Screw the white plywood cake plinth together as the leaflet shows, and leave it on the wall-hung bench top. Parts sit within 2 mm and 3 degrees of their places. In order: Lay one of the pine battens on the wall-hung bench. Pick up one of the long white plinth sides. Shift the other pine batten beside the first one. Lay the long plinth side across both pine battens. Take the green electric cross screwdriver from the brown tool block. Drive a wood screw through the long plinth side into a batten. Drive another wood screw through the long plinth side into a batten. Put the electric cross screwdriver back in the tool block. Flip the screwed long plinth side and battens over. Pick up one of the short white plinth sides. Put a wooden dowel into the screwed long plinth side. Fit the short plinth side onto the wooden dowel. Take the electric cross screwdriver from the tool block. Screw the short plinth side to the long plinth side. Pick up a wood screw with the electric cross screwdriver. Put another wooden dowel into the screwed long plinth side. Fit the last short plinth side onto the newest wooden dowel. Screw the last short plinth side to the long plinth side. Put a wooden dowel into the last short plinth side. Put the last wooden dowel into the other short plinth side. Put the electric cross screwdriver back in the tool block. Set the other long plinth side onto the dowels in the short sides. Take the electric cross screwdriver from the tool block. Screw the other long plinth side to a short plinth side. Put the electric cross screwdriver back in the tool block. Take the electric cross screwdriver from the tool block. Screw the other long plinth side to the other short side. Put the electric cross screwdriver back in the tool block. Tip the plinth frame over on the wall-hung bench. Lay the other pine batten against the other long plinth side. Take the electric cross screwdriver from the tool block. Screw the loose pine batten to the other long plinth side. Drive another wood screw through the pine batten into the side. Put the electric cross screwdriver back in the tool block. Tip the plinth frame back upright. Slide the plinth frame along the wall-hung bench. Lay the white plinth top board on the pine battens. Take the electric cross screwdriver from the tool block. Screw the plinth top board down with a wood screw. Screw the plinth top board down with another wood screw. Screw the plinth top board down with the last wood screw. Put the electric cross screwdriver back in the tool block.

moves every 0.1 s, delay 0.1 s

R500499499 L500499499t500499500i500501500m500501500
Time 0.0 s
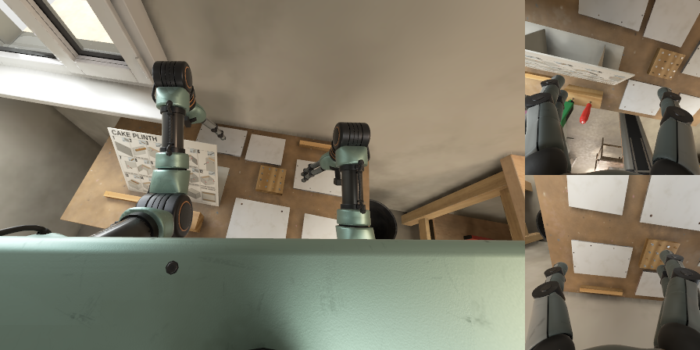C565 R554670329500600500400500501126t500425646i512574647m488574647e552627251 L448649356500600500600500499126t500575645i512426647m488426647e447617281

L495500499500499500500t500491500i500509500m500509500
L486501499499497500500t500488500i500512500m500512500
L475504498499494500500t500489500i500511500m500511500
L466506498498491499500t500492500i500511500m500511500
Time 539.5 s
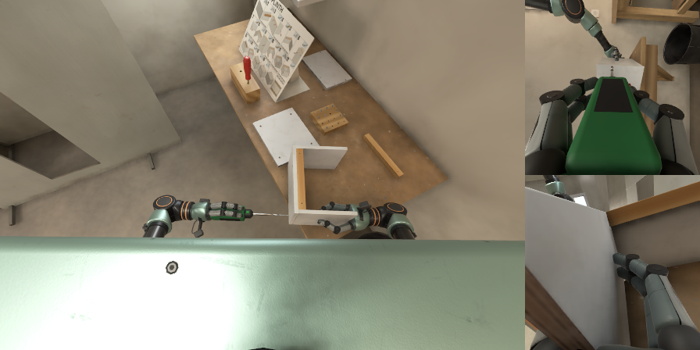C565 R548677295400500498498522598006t500487645i512507645m488512646e588623241 L481671297600501493499600500035t500526645i512474646m488474646e427627235

hold
hold
L501499500
hold
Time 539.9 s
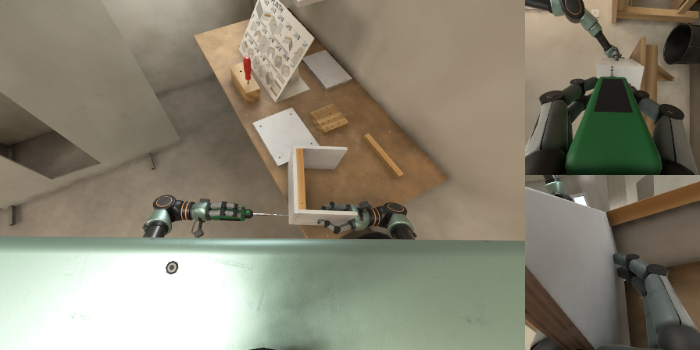C565 R548677295400500498498522598006t500487645i512507645m488512646e588623241 L481671297600501493499600500035t500526645i512474646m488474646e427627235

hold
hold
hold
hold
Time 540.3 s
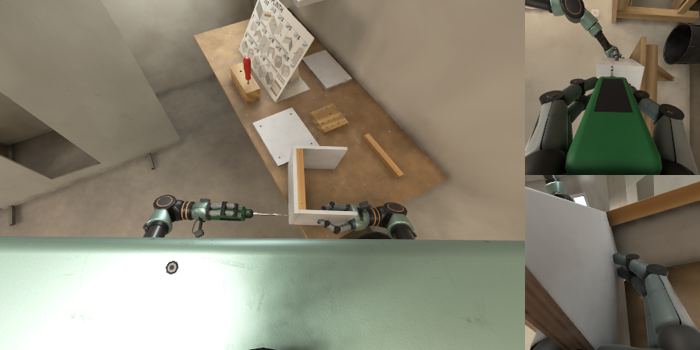C565 R548677295400500498498522598006t500487645i512507645m488512646e588623241 L481671297600501493499600500035t500526645i512474646m488474646e428627235

hold
hold
hold
hold
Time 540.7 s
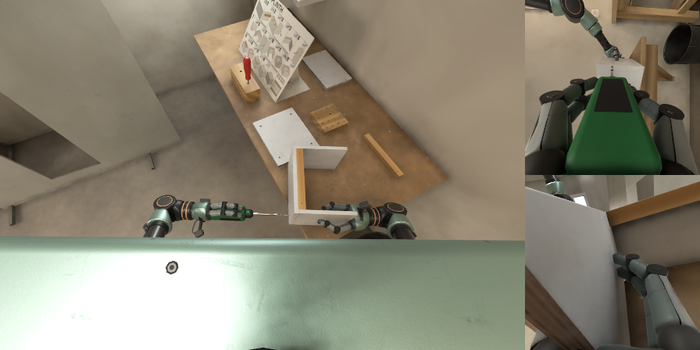C565 R548677295400500498498522598006t500487645i512507645m488512646e588623241 L481671297600501493499600500035t500526645i512474646m488474646e428627235

hold
hold
hold
hold
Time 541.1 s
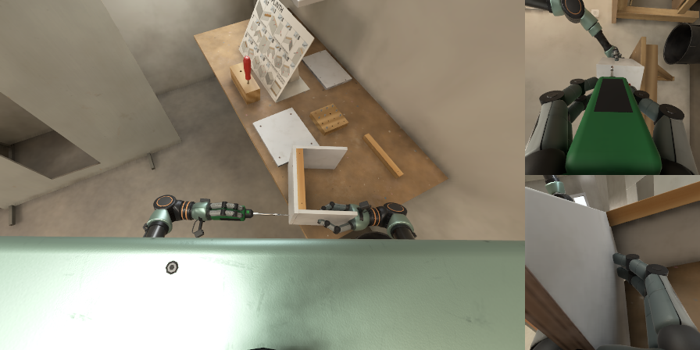C565 R548677295400500498498522598006t500487645i512507645m488512646e588623241 L481671297600501493499600500035t500526645i512474646m488474646e428627235

hold
hold
hold
hold
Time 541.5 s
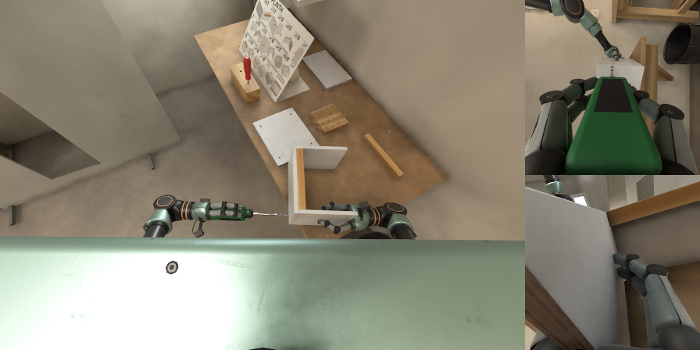C565 R548677295400500498498522598006t500487645i512507645m488512646e588623241 L481671297600501493499600500035t500526645i512474646m488474646e428627235

hold
hold
hold
hold
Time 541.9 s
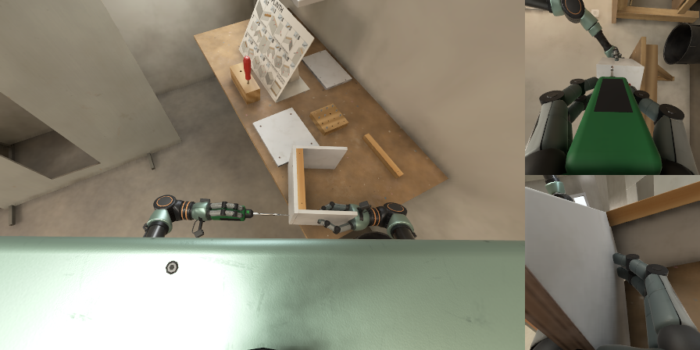C565 R548677295400500498498522598006t500487645i512507645m488512646e588623241 L481671297600501493499600500035t500526645i512474646m488474646e428627235

hold
hold
hold
hold
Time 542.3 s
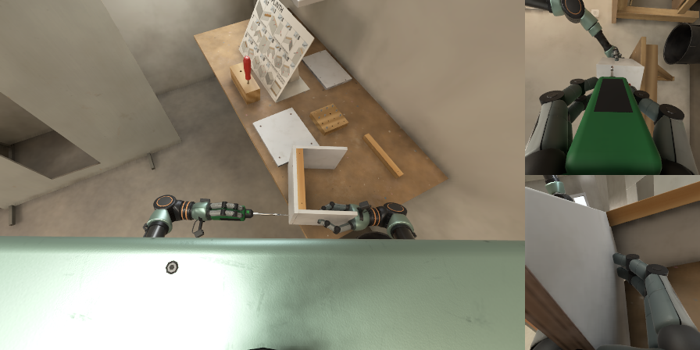C565 R548677295400500498498522598006t500487645i512507645m488512646e588623241 L481671297600501493499600500035t500526645i512474646m488474646e428627235

Rm500471484
hold
hold
hold
